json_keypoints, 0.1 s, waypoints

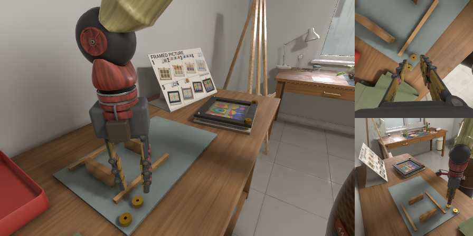R 659 79 927, -1 -1 -100, -94 -35 2, 38. Base. Camera 490 336 1218, 24 -86 -44, -97 -26 -1
{"arm": {"points": [660.8, 81.2, 1047.4, 686.1, 89.6, 926.9, 632.1, 69.3, 928.0]}, "base": [0.0, 0.0, 0.000]}

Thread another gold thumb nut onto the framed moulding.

{"arm": {"points": [662.6, 82.5, 1018.6, 687.7, 93.0, 898.2, 634.4, 71.1, 899.0]}, "base": [-0.2, 0.2, 0.000]}
